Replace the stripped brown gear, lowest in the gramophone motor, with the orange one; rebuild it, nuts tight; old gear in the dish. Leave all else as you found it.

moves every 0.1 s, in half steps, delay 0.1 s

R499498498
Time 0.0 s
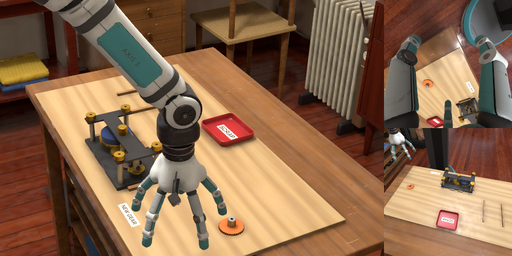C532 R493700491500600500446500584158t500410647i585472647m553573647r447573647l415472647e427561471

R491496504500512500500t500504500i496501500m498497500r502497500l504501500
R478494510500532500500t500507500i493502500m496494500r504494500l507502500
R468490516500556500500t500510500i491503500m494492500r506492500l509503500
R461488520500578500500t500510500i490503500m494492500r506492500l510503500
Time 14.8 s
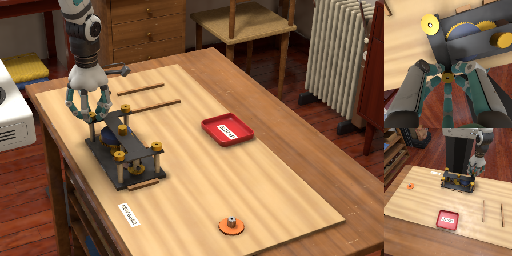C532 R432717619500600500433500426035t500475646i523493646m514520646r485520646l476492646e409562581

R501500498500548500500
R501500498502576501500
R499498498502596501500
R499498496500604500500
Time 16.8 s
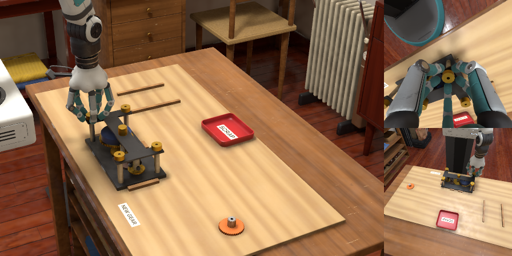C532 R432718619500600499588501548034t500475646i524493647m515520646r485520646l476492646e409563582

R499498498501606498500
R499498498500606500500i499500499
R499498498500606500500t500504500i495501499m498497500r503497500l503501500
R499498498500604500500i495501500l504501500
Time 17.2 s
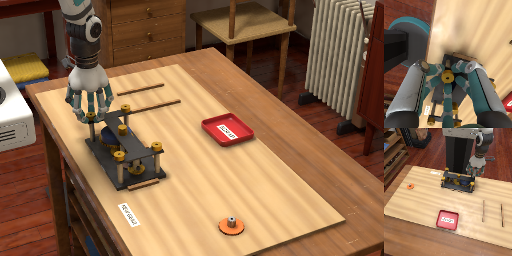C532 R432718619500600499596500472034t500475646i524493647m515520646r485520646l476492646e409563582

R499498498501592498500t500504500r503496500
R501498498501578498500t500504500i496501500m497497500r503496500l504501500
R501498498502548501500t500504500i495502500m498497500r503496500l504501500
Rt500504500i495502500m498497500r500499500l504501500
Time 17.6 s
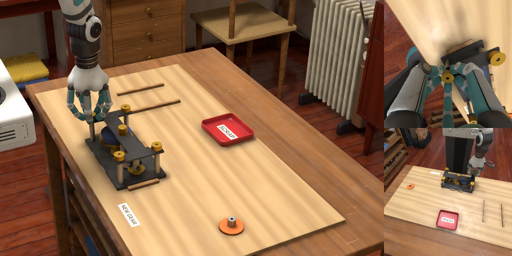C532 R432718619500600500556500417026t500479646i519493647m513517646r488517647l480493646e409563582

R499498496500482500500t500499500i500501499m498496500r500500499l499500500
R499498496500452500500i501500499m497497500
R499500498500426500500t500502499i496501498m500499500r502498499l502501499
R499500498500406500500t500508497i489503496m496494496r506492496l510503496
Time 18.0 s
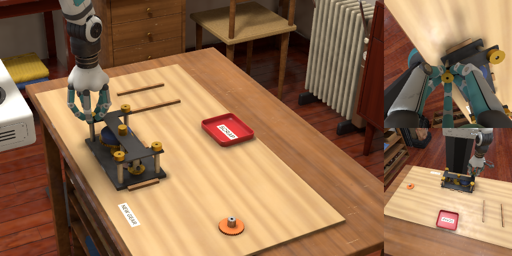C532 R432717619500600500558500419024t500479647i519494647m511515647r488517647l480493647e409563582

R499498498500396500500t500513494i484505492m494489492r509488493l515505492
R499498496500394500500t500516492i480506489m491484489r511485490l519506490
R499498496500394500500r509485490
R499498496500396500500l517506491
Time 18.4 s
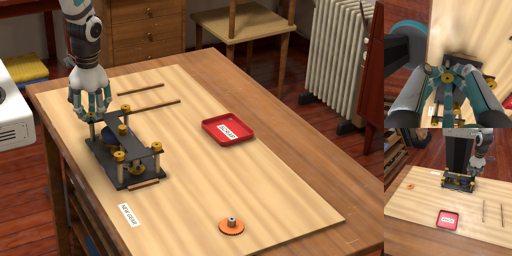C532 R432718619500600500599500485020t500480647i517495647m509515646r491515646l482494646e409563582

R499498496500396500500t500514493
R499498496500394500500r508485491
R499498496500394500500
R499498496500394500500
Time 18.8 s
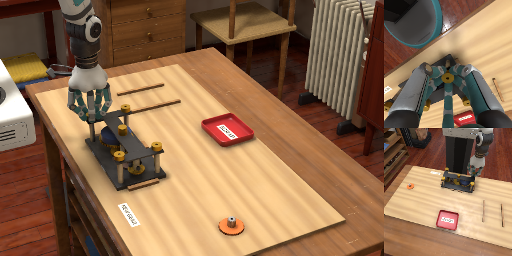C532 R432718619500600500581500559020t500481647i517495647m509515646r491515646l483495646e409563582

R501498496500394500500
R501498496500396500500m492484490
R501498496500396500500
R501498496500394500500
